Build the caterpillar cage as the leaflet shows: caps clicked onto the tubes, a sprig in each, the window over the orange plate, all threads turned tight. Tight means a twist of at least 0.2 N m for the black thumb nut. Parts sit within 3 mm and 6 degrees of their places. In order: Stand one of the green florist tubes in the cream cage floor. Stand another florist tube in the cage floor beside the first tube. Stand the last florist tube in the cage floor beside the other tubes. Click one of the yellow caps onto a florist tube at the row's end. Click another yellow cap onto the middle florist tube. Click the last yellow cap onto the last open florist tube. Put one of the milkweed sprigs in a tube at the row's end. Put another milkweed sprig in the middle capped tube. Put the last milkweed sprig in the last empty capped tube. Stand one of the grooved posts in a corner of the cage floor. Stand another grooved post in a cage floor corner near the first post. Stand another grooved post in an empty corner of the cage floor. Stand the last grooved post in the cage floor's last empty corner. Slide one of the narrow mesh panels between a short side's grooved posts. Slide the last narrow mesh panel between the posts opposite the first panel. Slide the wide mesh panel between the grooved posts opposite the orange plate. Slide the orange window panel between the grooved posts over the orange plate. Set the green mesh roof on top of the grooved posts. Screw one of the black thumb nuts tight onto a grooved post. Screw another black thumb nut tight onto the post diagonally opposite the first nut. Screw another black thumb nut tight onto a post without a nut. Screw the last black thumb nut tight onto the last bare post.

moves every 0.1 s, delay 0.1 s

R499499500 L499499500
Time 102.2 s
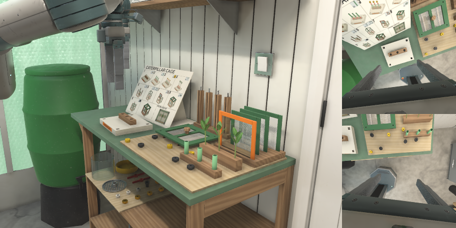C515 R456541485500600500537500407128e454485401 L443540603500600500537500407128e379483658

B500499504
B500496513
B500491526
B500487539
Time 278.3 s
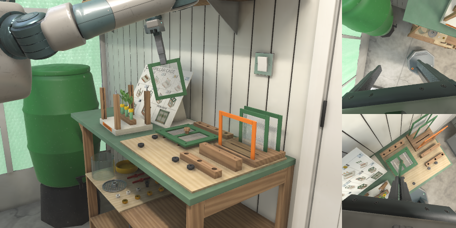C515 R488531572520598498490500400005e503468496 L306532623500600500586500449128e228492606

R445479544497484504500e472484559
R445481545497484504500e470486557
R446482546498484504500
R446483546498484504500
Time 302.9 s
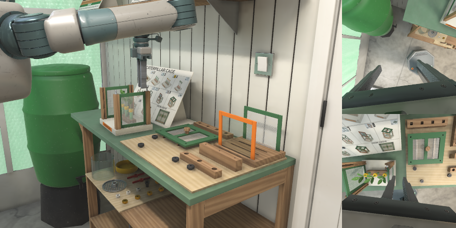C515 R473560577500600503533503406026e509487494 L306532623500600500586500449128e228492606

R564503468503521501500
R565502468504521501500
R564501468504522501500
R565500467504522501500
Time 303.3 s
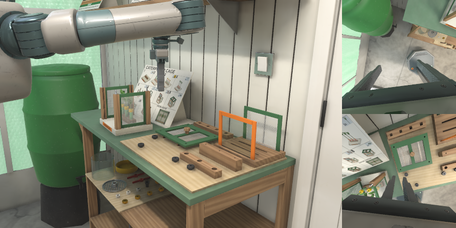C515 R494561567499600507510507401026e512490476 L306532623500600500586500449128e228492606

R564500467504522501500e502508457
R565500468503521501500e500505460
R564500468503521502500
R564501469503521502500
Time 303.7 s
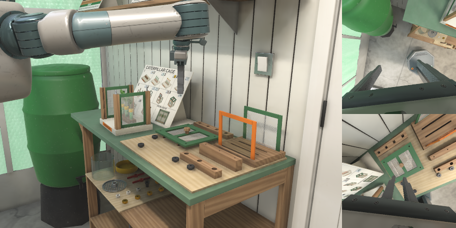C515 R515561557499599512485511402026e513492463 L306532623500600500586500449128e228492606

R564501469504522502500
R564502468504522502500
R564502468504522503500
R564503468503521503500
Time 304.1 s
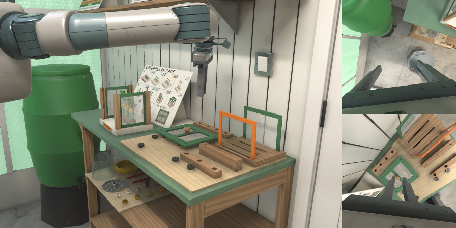C515 R536562547499599516462514409026e512495454 L306532623500600500586500449128e228492606

R564502469503521503500e499501494
R564502468503521503500
R564501468503521503500
R563500469503520503500
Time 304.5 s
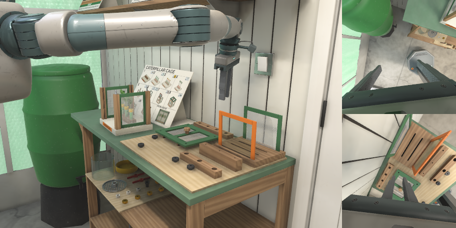C515 R557563538499598519441515421026e512496452 L307531623500600500586500449128e228492606

R560500470503519503500
R556500473503518503500
R547501477503516502500
R537503482502513502500
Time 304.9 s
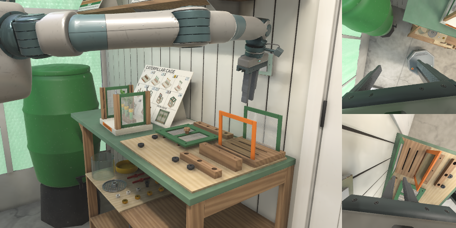C515 R576563528499597523425514436026e512497458 L307531622500600500586500449128e228492606

R526508489501509501500
R518511494501506500500
R510510497
hold
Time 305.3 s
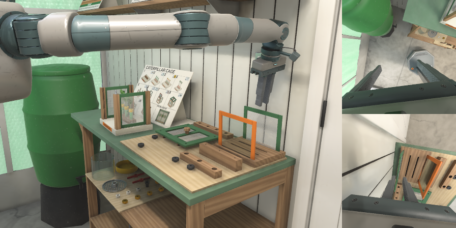C515 R585566524499597525418514444026e513499463 L307532623500600500586500449128e228492606

R501501499
hold
hold
hold
hold
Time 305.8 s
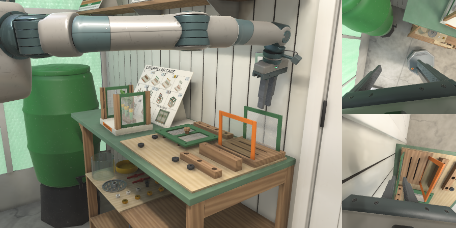C515 R586567524500597525418514445026e513499464 L307531623500600500586500449128e228492606

R498499500
R497498501
hold
hold
hold
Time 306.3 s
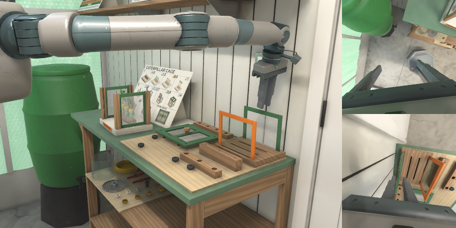C515 R586567525500597525418514445026e513499463 L307531622500600500586500449128e228492606

R498507502
R498515504
R498521505
R499520505
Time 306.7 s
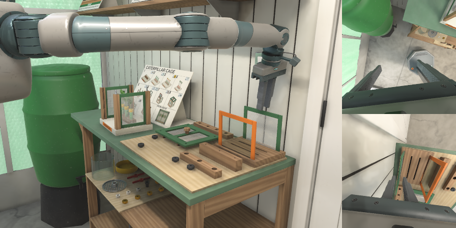C515 R586571526500597525418514445026e513501464 L306531622500600500586500449128e228492606

R499514503
R499507502
hold
R498499500500500500474
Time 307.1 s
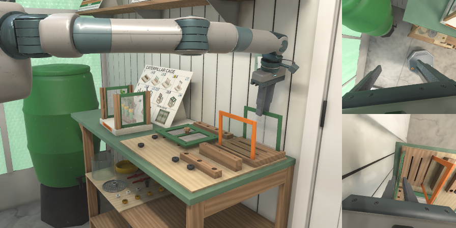C515 R586575527500597525418514445026e513503466 L307532623500600500586500449128e228492606

hold
hold
hold
hold
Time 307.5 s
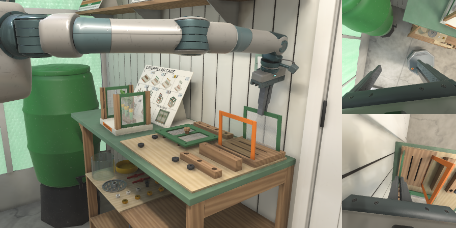C515 R586575527499597525418514445005e513503466 L307531622500600500586500449128e228492606

hold
R498490499
R497482498
R497474498
R496471498
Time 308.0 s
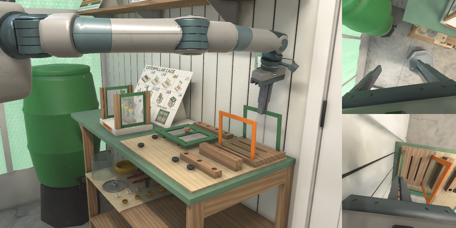C515 R585572527499597524418513445005e513501465 L307532623500600500586500449128e228492606

R490469501501501499500
R482469505502501499500e497486478
R469471514504501498500e496489467
R457476522506501497500e495492462
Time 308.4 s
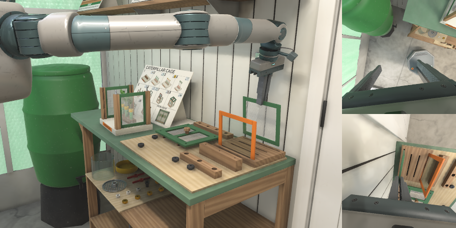C515 R582563528501597526418515446005e512497458 L307532623500600500586500449128e228492606

R445481530507501496500
R439485535507501496500
R435488538507500496500
R435488540506500497500
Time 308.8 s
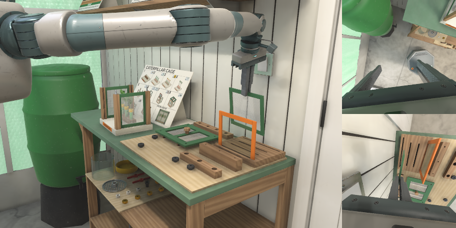C515 R566557537506594532418523448005e511496446 L306531622500600500586500449128e228492606

R435488540505500498500
R435487540505500498500
R436486539e502493511
R436485539503500499500e503491517
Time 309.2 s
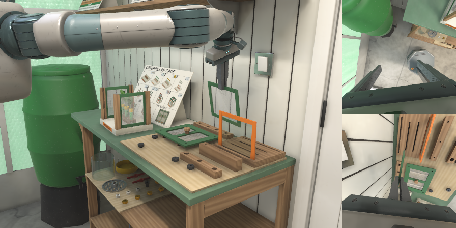C515 R545553550510592537418529450005e510496445 L307532623500600500586500449128e228492606

R437482540502500499500e504487525
R438481541e504485530
R440480542
R441478543
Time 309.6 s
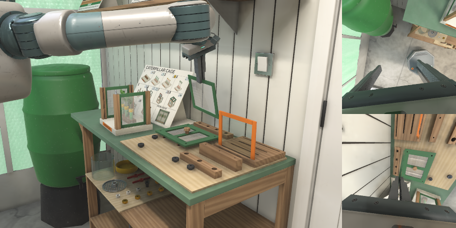C515 R525548563512591539419531451005e511491453 L306532623500600500586500449128e228492606

R442477543
R443476544500500501500
R444476544499500502500
R445475545498499502500e494475560
